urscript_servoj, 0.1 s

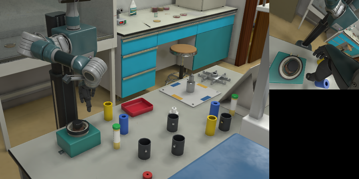R joints 123 45 -133 69 -39 111 41, 496 -312 1031, 0 0 -100, -91 43 0, 66, tips 15 6 125, 21 87 126, 4 88 125, -12 89 122, -27 91 109. Torso joints 638. Base. Camera 1350 -1008 1656, -58 68 -45, 76 65 1
servoj([2.1420, 0.7844, -2.3180, 1.1968, -0.6767, 1.9369, 0.7178])
rq_move(79)
set_thumb([0.015, 0.006, 0.125])
set_index([0.021, 0.087, 0.126])
set_middle([0.004, 0.088, 0.125])
set_ring([-0.012, 0.089, 0.122])
set_little([-0.027, 0.091, 0.109])
set_torso([0.638])
set_base([0.000, 0.000, 0.0000])

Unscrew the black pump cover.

servoj([2.1304, 0.9333, -2.2587, 1.1861, -0.6423, 1.8382, 1.0456])
rq_move(77)
set_index([0.021, 0.087, 0.125])
set_base([0.000, 0.000, 0.0001])
